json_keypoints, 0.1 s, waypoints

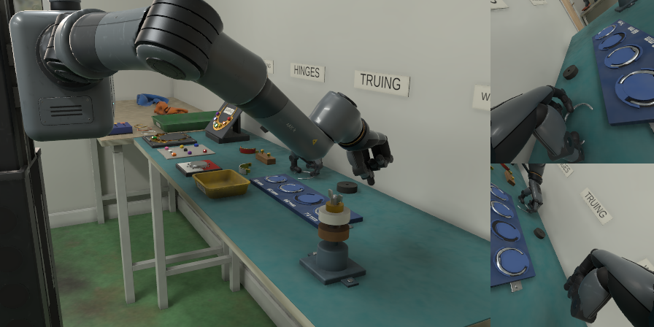R 644 -248 129, 37 -1 -93, 69 68 27, 0, tips 23 43 81, 23 47 124, 6 43 75, -13 41 67. L 675 201 1, 4 -3 -100, -59 80 -5, 22, tips 17 -19 107, 26 -72 109, 6 -44 75, -13 -40 67. Camera 154 -1088 433, 24 93 -27, 97 -25 -1
{"right": {"points": [599.0, -247.2, 240.5, 636.7, -255.2, 126.4, 650.4, -241.7, 131.8], "thumb": [23.1, 43.2, 80.8], "index": [23.5, 46.8, 123.6], "middle": [5.6, 43.4, 74.9], "ring": [-13.1, 40.5, 66.7]}, "left": {"points": [670.0, 204.5, 121.3, 662.5, 217.8, 0.4, 687.6, 183.8, 2.5], "thumb": [17.2, -19.3, 106.7], "index": [26.3, -72.4, 108.8], "middle": [5.6, -43.8, 74.8], "ring": [-13.1, -40.4, 66.7]}}

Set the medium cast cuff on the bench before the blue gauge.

{"right": {"points": [603.1, -246.8, 237.2, 640.6, -254.5, 123.1, 654.4, -241.0, 128.4], "thumb": [24.1, 43.4, 80.1], "index": [23.6, 47.0, 124.1], "middle": [5.6, 43.4, 74.8], "ring": [-13.0, 40.6, 66.6]}, "left": {"points": [668.3, 206.2, 103.2, 657.5, 223.0, -17.6, 686.0, 184.2, -15.9], "thumb": [18.1, -16.1, 109.5], "index": [27.3, -79.4, 111.5], "middle": [5.6, -43.8, 74.9], "ring": [-13.2, -40.6, 66.2]}}
